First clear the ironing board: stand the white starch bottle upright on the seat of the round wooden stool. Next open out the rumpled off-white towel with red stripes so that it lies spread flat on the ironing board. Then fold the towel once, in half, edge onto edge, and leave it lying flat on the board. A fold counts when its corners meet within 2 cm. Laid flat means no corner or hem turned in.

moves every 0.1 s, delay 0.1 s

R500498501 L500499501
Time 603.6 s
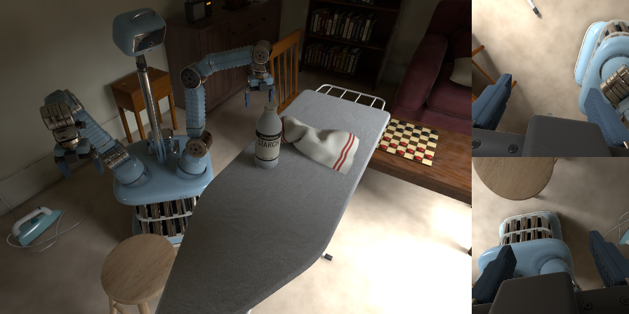C542 R372676425500600500402500480094e337648490 L524670526500600500402500480094e454644546

R500496501 L499496501
R500489501e500491500 L499489501e500491500
R499480501e500482500 L499480501e500482500
R499473501e500476500 L500473501e501476500
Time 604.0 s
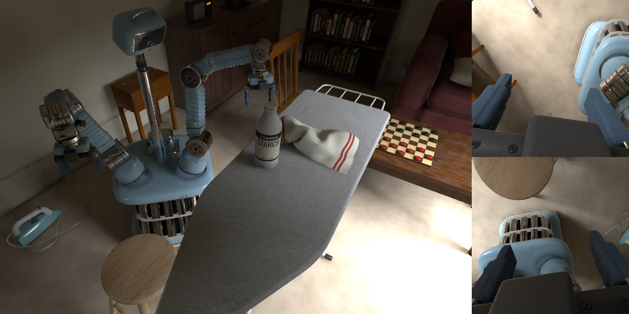C542 R372673425500600500402500480094e337645490 L524666526500600500402500480094e454641545

R499472500e501477499 L500471501e502476500
R500473500e501477499 L500472500e502477500
R500475501e500477500 L500476501e500477500
R500479501e499477501 L499480501e498477500
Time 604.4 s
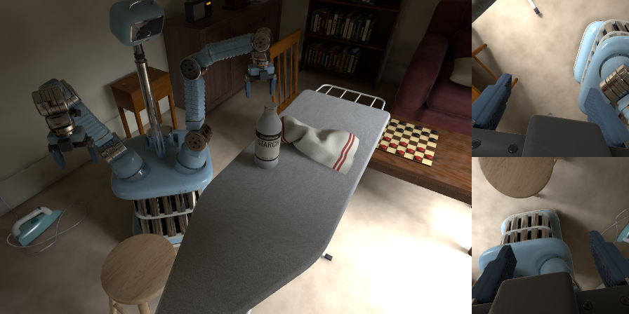C542 R372662425500600500402500480094e338636490 L524656526500600500402500480094e455631545

R499486501e498480502 L499486501e496481500
hold
hold
hold
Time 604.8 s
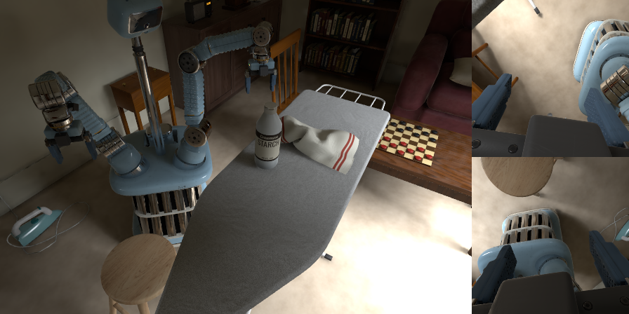C542 R372659425500600500402500480094e337631490 L524653526500600500402500480094e454626545

L500498501
hold
L499497499499500500500
L498492491496499498500
L496487480492498497500
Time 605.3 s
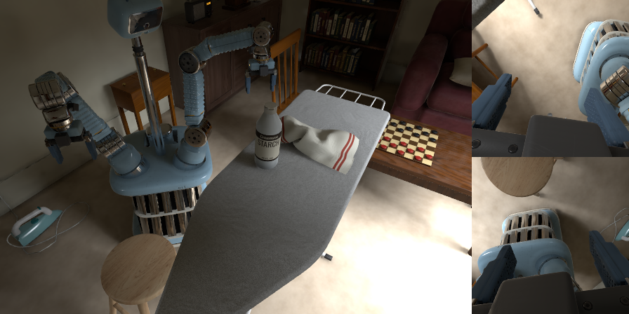C542 R372659425500600500402500480094e337631490 L524651524501600497402501479094e454626546

L494480468487496495500
L493475460484495494500
L492471456482495493500
L492471455482495493500
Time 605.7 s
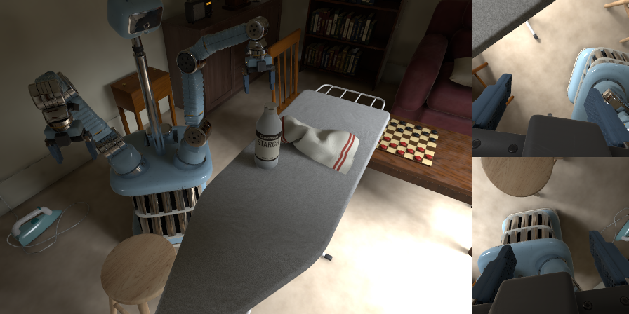C542 R372659425500600500402500480094e337631490 L522643510509598480404504474094e452627546

L493471454481495493500e491500498
L493472454481495493500e489500497
L492474455481495493500e487500498
L491477456481495493500e485501501
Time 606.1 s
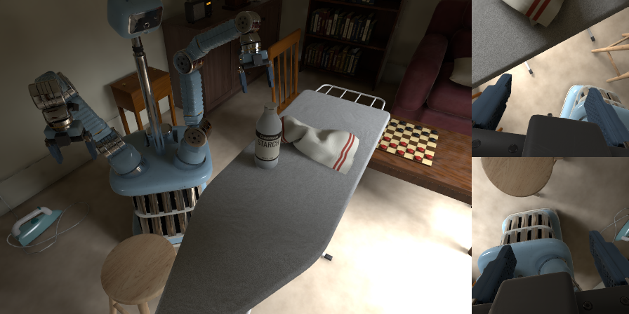C542 R372659425500600500402500480094e337631490 L519633492521589459406506466094e448626545

L491481457481495493500e482502502
L491483458481495493500e479502502
L491485458481495493500e477503502
L491488459481495493500e476503502
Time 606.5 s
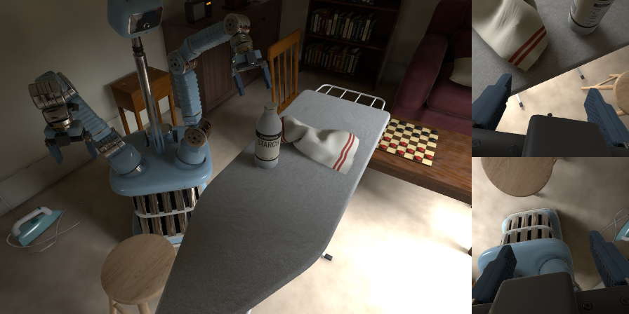C542 R372659425500600500402500480094e337631490 L516627475532574441409505458094e441627545

L491490460481495493500e476505502
L490491460481495492500e476505501
L490492461481495492500e477506500
L490494461481495493500e478505499
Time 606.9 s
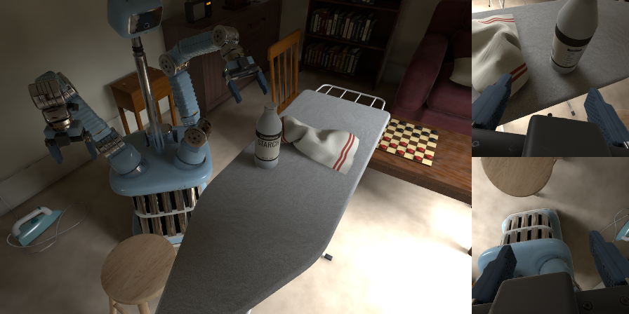C542 R372659425500600500402500480094e337631490 L513624459543554427413503451094e432629545

L493500462482495493500e483504497
L496506464485496494500e488503496
L501514472490497496500
L505519482
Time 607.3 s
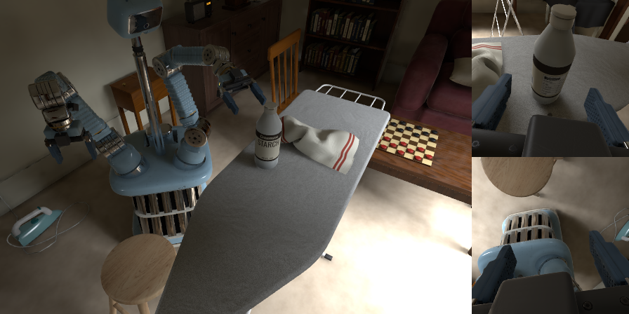C542 R372659425500600500402500480094e337631490 L511626444551535421416500446094e427630543

L505514492
hold
L500500501
hold
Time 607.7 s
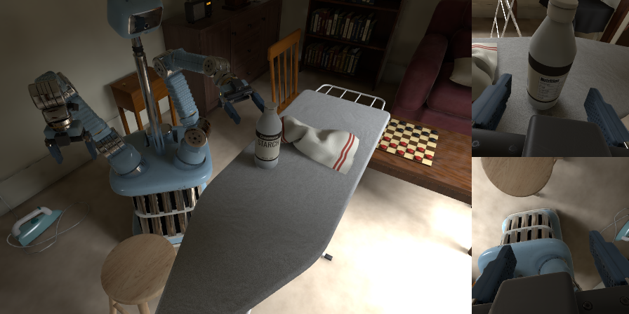C542 R372659425500600500402500480094e337631491 L512630442551534421416500446094e428630543

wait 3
L501497502
hold
hold
L500498501
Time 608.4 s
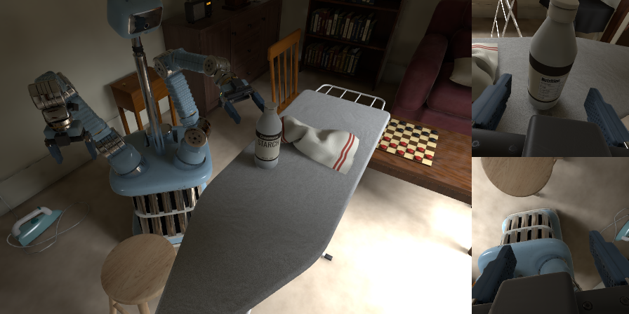C542 R372659425500600500402500480094e337631490 L513629442551534421416500446094e428630543

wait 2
L506506492
L512513482
L520520472500501500500
L522521468
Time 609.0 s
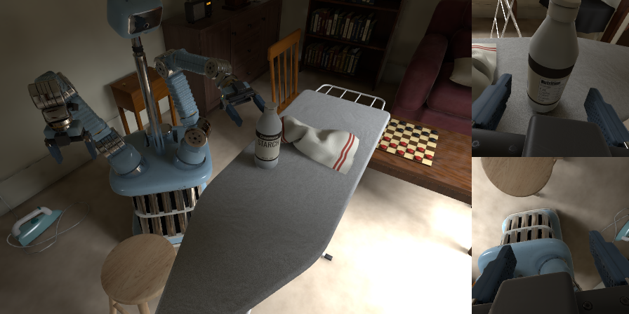C542 R372659425500600500402500480094e337631490 L517634436551534421416500446094e433628540

L523519466
L521516467500500500500
L518512471
L515509477
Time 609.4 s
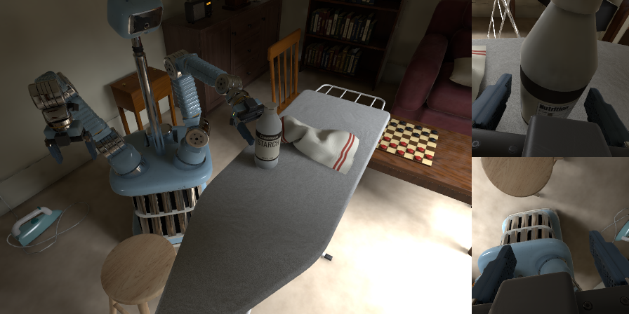C542 R372659425500600500402500480094e337631491 L526641423551535421416500446094e445626531

L509504486
hold
hold
hold
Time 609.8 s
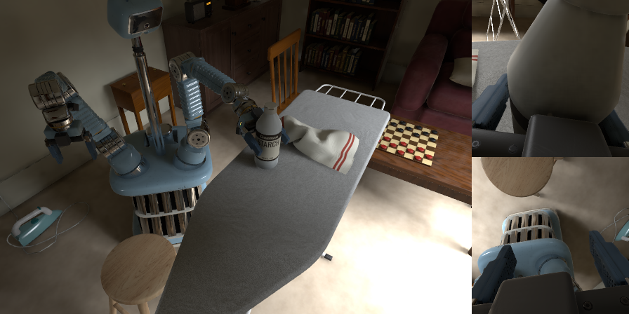C542 R372659425500600500402500480094e337631491 L528643419551534421416500446094e448626528

hold
hold
hold
L499499501
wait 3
L500498501500500500460
L500498501500500500460
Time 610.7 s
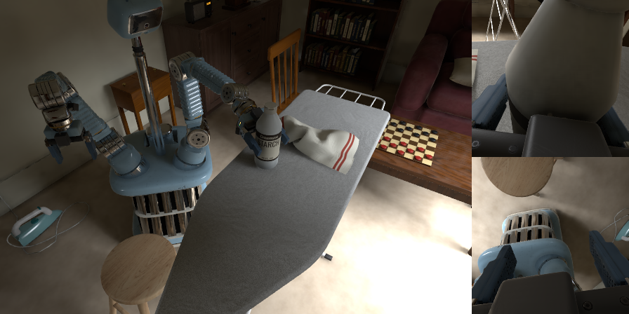C542 R372659425500600500402500480094e337631491 L528643419550534421416500446091e448626528

L500498501500500500460
L500498501500500500490
L500498501500500500490
L500498501500500500490
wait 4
L496487507
L491475512
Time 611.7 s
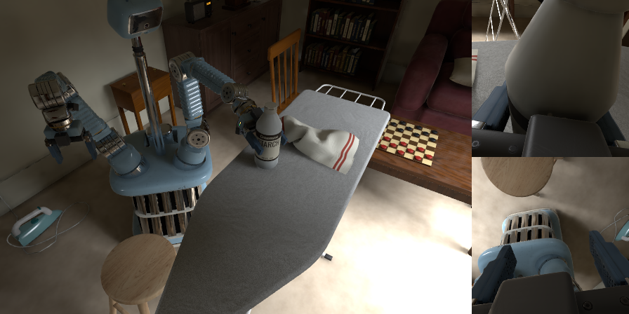C542 R372659425500600500402500480094e337631491 L528642420550535421416500446080e447626529

L479464514500502499500e479501505
L468464510500503499500
L455474499499506500500
L446485489499509500500
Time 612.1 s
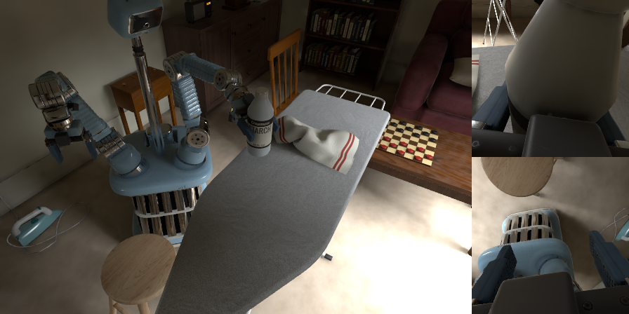C542 R372659425500600500402500480094e337631491 L517631423547535419414500450080e439627531

L440494483500511500500
L440496482500511500500
L440497482500510500500
L441497482500510500500e486504500
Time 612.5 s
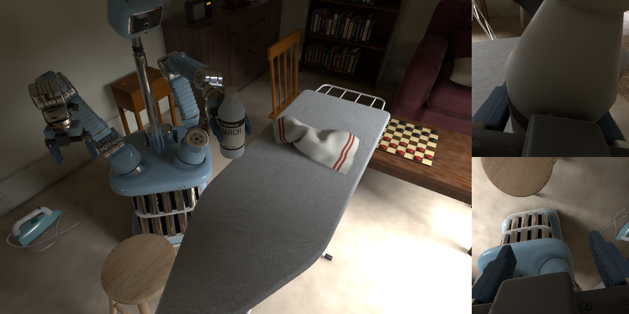C542 R372659425500600500402500480094e337631491 L494630415535535413407500462080e433628533

L440497483500511500500e487504499
L441497483500511500500
L442500484499511500500
L443505484499511500500
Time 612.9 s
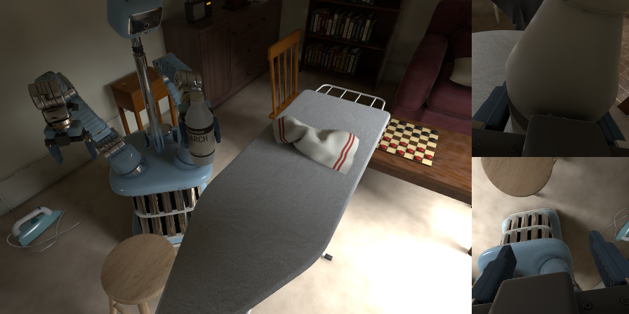C542 R372659425500600500402500480094e337631491 L467631406521534408403500478080e429629533

L445515486500511500500
L450525488500510500500
L457536490500510500500
L464543493500509500500
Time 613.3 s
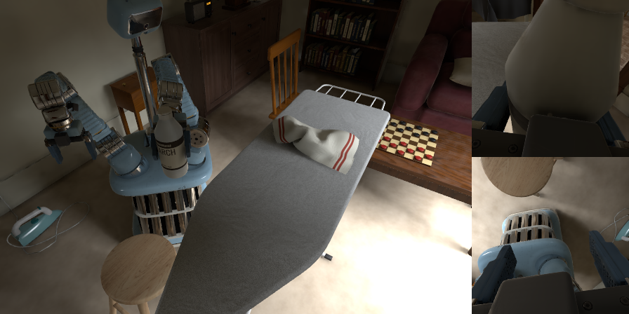C542 R372659425500600500402500480094e337631491 L450640401510534406401500489080e428629534

L469548495501508500500
L471550496501508501500
L473551496500508501500
L474551497500508500500
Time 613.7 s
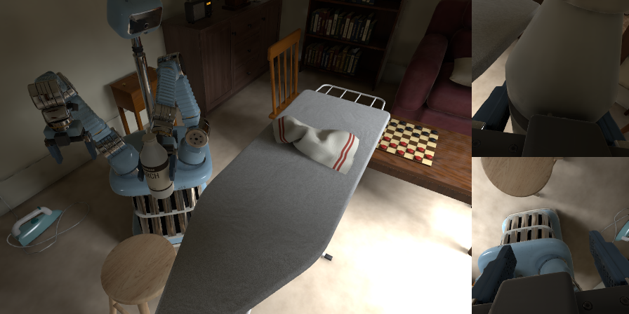C542 R372659425500600500402500480094e337631491 L438661398500534406400500500080e437627532

L473551497501507500500
L473551497501507500500
L473550497500508500500
L473549498500508500500
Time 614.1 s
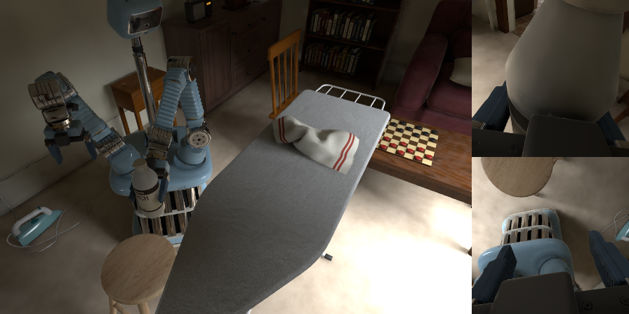C542 R372659425500600500402500480094e337631491 L427682395491534406400501510080e448627521

L473548498500508501500e495507465
L472550497501508501500e478510466
L472551497500508500500e467514466
L472551497500508500500e460519467
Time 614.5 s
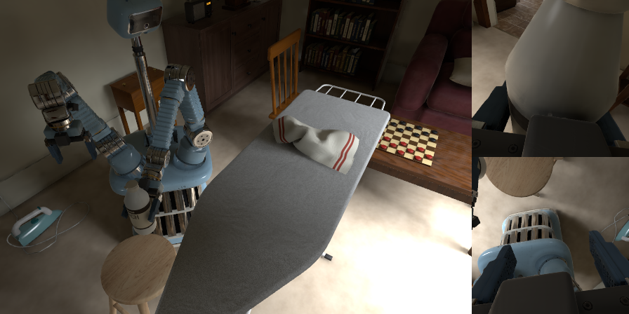C542 R372659425500600500402500480094e337631491 L416702393481534408402500520080e441631508

L473550497500508500500e455523468
L473551497501508500500e450528470
L475551497500507500500e446534473
L477550497500506500500e444540476
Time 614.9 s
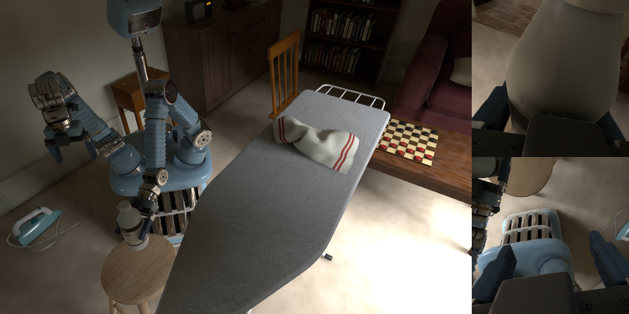C542 R372659425500600500402500480094e337631491 L405723391472534410405500530080e423641496

L484549498500504500500e444545481
L492545500e447548487
L498537501500501500500e457543492
L500527501e469535494
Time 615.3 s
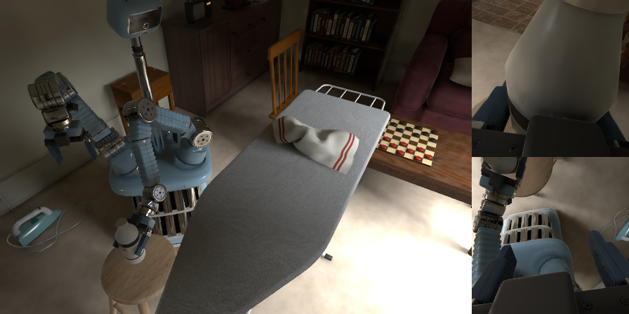C542 R371659425500600500402500480094e337631491 L400743390468534412406500534080e403659489

L501518501e482524495
L502512501e491515495
L502509501e496511494
L501508501e498509494
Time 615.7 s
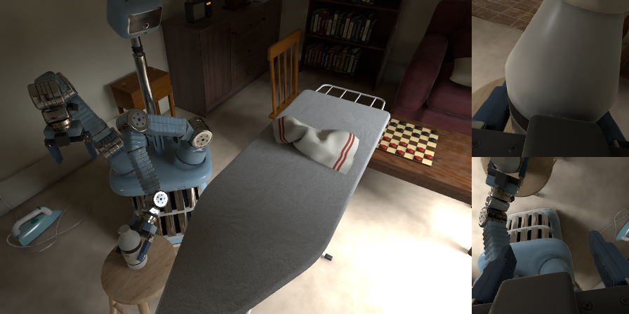C542 R372659425500600500402500480094e337631491 L400749390468534412406500534080e397666487

L501505501
hold
hold
L501501501500500500514
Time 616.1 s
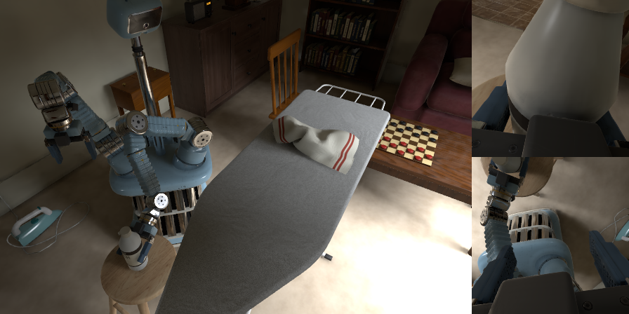C542 R371659425500600500402500480094e337631491 L400750390468534412406500534080e397667487

hold
hold
L500498501
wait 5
L501498500
hold
hold
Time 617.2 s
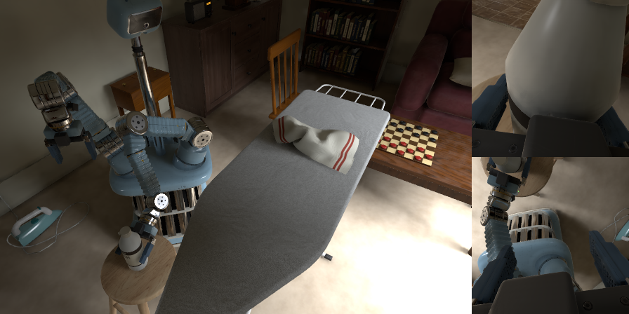C542 R371659425500600500402500480094e337631491 L400751390468534412406500534094e397668486

hold
L504488510
L508477519
L511467528
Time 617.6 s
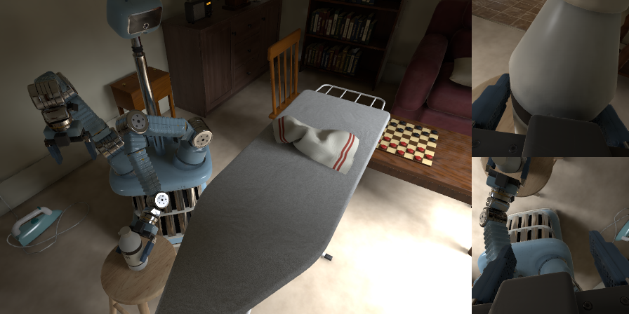C542 R371659425500600500402500480094e337631491 L402747394468534412406500534094e398664489

L513465530
L515461530500499499500
L517459527500498498500
L521454522501496496500
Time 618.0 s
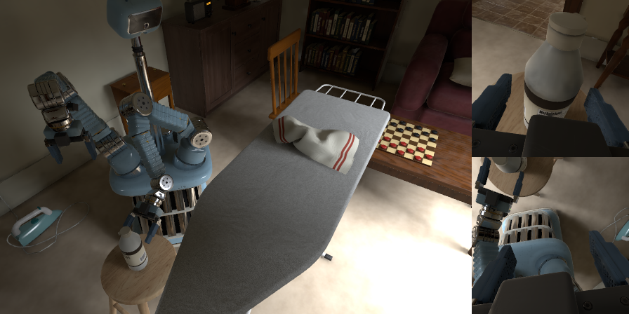C542 R371659425500600500402500480094e337631491 L407733405469535411406501533094e403650502

L525449518501495494500
L528446515501494493500
L529446514502494493500
L529446514502494493500
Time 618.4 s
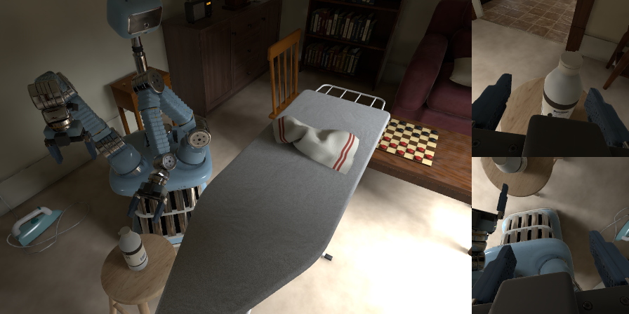C542 R371659425500600500402500480094e337631491 L418711412480540410404509526094e416635521

L529446514502494493500
L529446514501493493500
L529445513501493493500
L529445513501493493500
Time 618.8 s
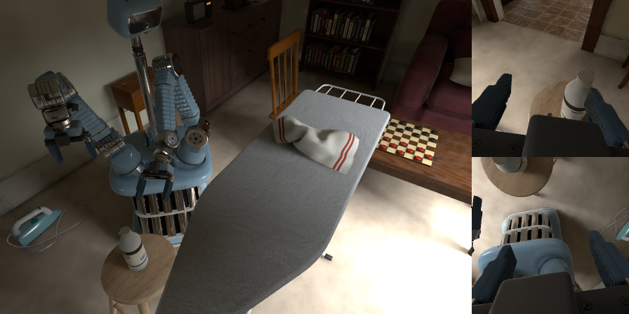C542 R372659425500600500402500480094e337631490 L429691418491543410403518519094e433628539

L529446513502493493500
L530446515502493492500
L532446516502493491500
L534449518502492490500
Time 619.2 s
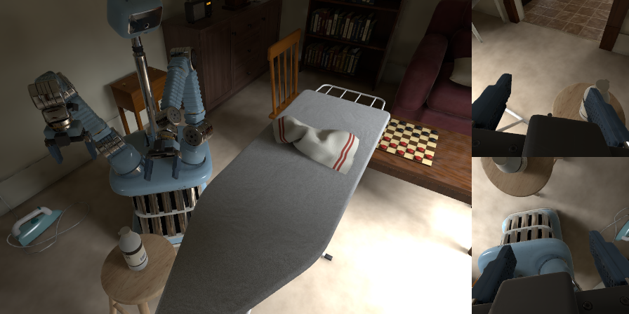C542 R372659425500600500402500480094e337631490 L440671424503547412405528511094e447628552

L538451520503491489500
L541455524505491487500
L544460527507490486500
L547466529508490485500
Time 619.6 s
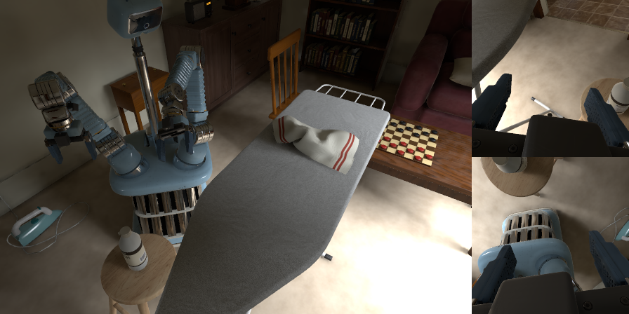C542 R372659425500600500402500480094e337631490 L454657432519551416409541504094e452630560

L548471530508489484500
L548477532509489483500
L546482532509489483500
L545487532509490483500
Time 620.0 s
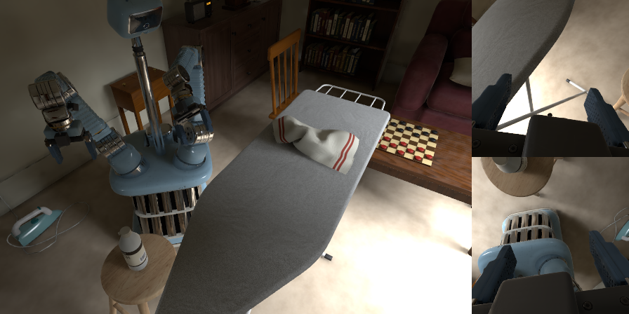C542 R372659425500600500402500480094e337631490 L474648445543554428421561499094e451631565

L545490532510490483500
L544493533510489483500
L543495533510489484500
L543496533510490484500
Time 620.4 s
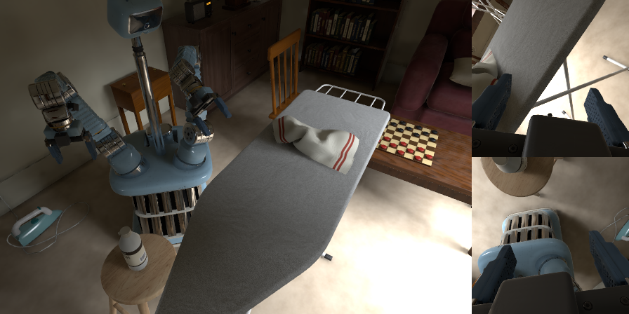C542 R372659425500600500402500480094e337631490 L488646456560552440434575499094e446633569

L543496533511490484500
L543496533511490483500
L541495533510490483500
L540495533510490484500e479503500
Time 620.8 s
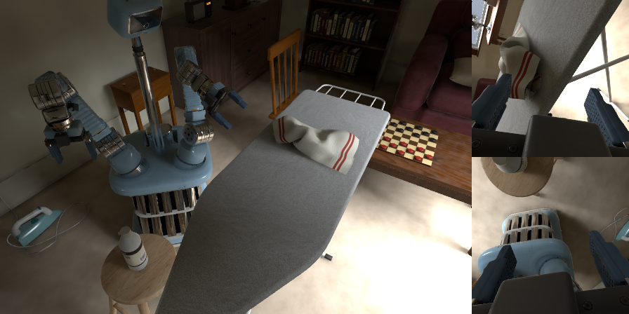C542 R372659425500600500402500480094e337631490 L505645468577545456451587504094e441634570

L539495531509490485500e480503498
L532496526508492487500
L524496520506494490500
L513496512503497494500
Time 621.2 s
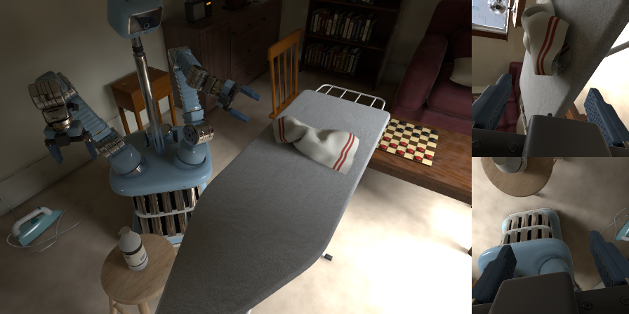C542 R372659425500600500402500480094e337631490 L517644478588536469466593510094e435635569

hold
hold
L500499501500499500500
hold
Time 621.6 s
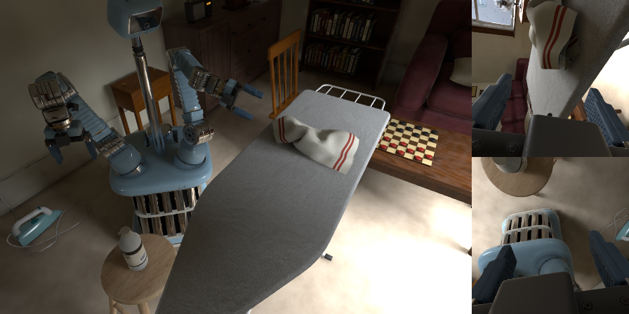C542 R372659425500600500402500480094e337631490 L518644479589534471468594511094e434635569

hold
L504502499498500496460
L509506498497500491460
L513509496495500486460
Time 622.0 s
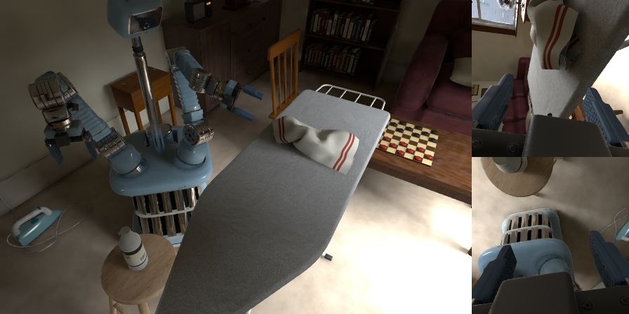C542 R372659425500600500402500480094e337631490 L521646479592526471475597508068e432635568

L516511495494500483460
L518513493494500484473
L520512492495501487500
L523507492497501492500e508490476
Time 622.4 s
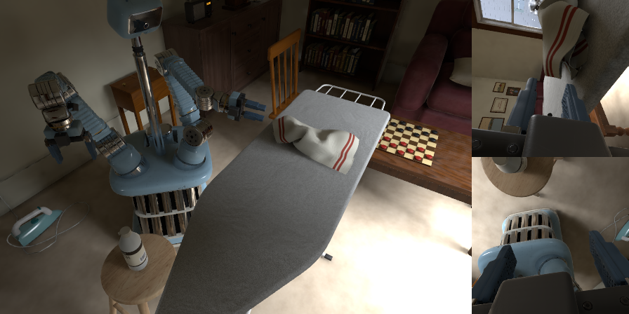C542 R372659425500600500402500480094e337631490 L527651476595507470493600502034e423634557

L525503492
L526500492
L523499493
L516498496
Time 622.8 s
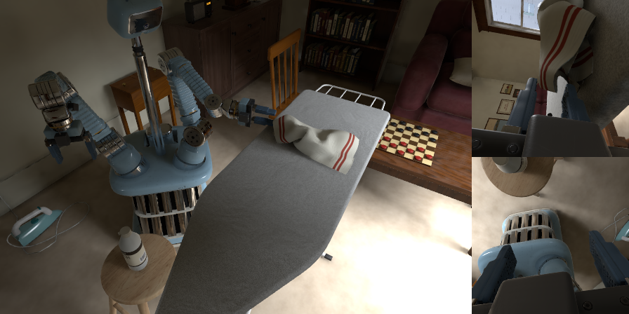C542 R372659425500600500402500480094e337631491 L538652473595504469496600501034e432630551

hold
hold
hold
hold
hold
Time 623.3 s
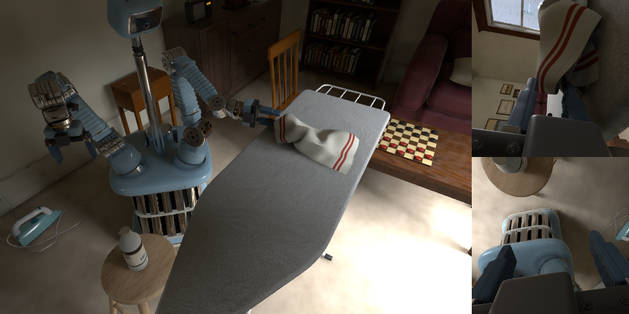C542 R372659425500600500402500480094e337631490 L539652472595504469496600501034e434629551

L500499501500500499466
hold
hold
hold
hold
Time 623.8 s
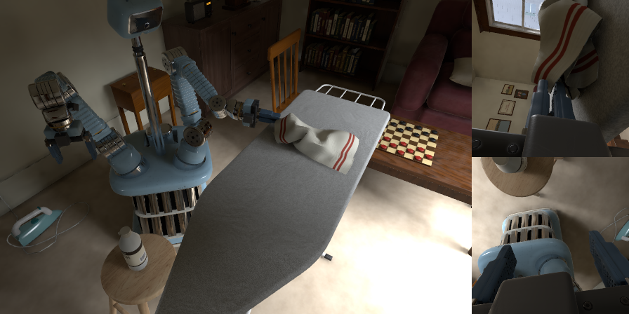C542 R372659425500600500402500480094e337631490 L539652472595503469497600501002e434629551

hold
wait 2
R508495506497497497460 L499490501500500501500
R518491511494495494460 L498481501
R527487518490492491460 L497470503500500502500e484504499
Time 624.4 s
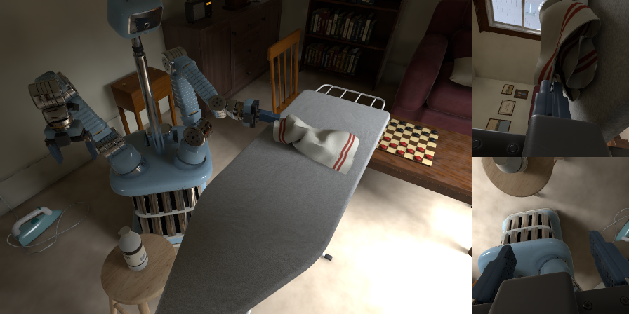C542 R375658427504600497403503477077e336630493 L538649472595504469496600502002e433630551

R533485521488490490468 L497465503e485504499
R536483523487489488500 L496460503500500502500e489503501
R538483523487489488500 L496459503
R538483524487489488500 L495457503500501501500
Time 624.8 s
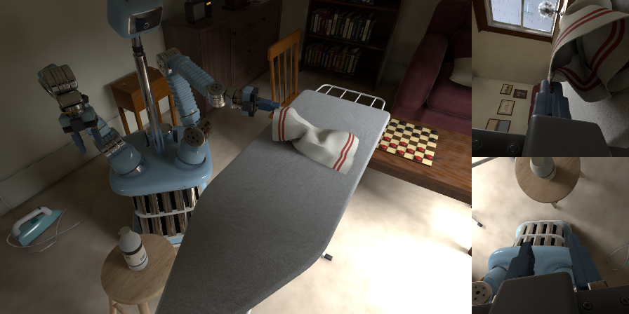C542 R386653434518597484407511464045e331630502 L537636473595506469494600502002e429631551

R538482524487488488500 L494457504
R537482524487488487500 L492457504500501500500
R537482524487488487500 L490458504500501499500
R537481525486489487500 L487458503499502498500
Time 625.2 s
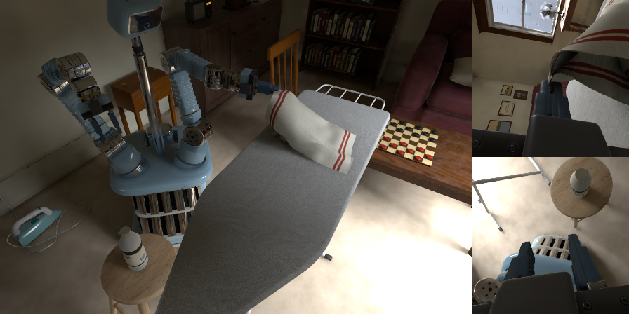C542 R401647444537589472417518448045e326630509 L535620474594507468493600502002e433631557

R538480525486489487500 L486458504499502497500
R537481525487489488500 L485458504499502497500
R537481525487488488500 L485459503499502497500
R538481525487488488500 L484458503498502497500
